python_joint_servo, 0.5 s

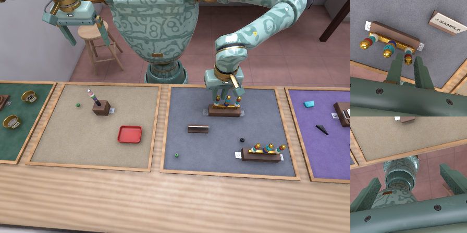R joints 128 46 -85 122 -104 125 -144, 373 -175 258, 0 0 -100, 0 -100 0, 110. L joints 118 54 -106 107 131 -103 92, 488 274 114, 0 1 -100, 15 -99 -1, 22. Torso joints 265. Base. Camera 881 168 657, -49 -7 -87, -6 100 -5
right.servo_j([2.234, 0.806, -1.482, 2.130, -1.818, 2.180, -2.520])
right.gripper.move(0.110)
left.servo_j([2.057, 0.947, -1.853, 1.869, 2.286, -1.800, 1.606])
left.gripper.move(0.022)
torso.move(0.265)
base.move(0.000, 0.000, 0.000)

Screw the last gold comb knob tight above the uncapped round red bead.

left.servo_j([2.183, 0.918, -2.022, 1.863, 2.303, -1.686, 2.516])
